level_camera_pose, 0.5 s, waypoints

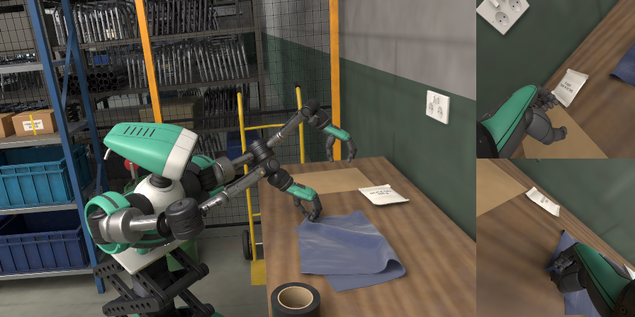R 177 627 1231, 8 100 -1, 99 -8 -9, 0, tips 17 46 120, 20 60 125, 4 60 125, -12 56 122, -28 58 109. L 335 504 1424, 0 100 1, -96 0 28, 48, tips 15 -16 124, 21 -79 125, 4 -79 125, -12 -79 122, -28 -81 109. Camera 642, -3 31 95, 100 10 0
R544657558508600499599492491000t500500500i500500500m500500500r500500500l500500500 L584626606500600501404500528048t500500500i500500500m500500500r500500500l500500500

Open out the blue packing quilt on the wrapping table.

R544647555508600498599492492000t501515493i500485494m500493497r500499500l500499500 L580626602500600501404500528048
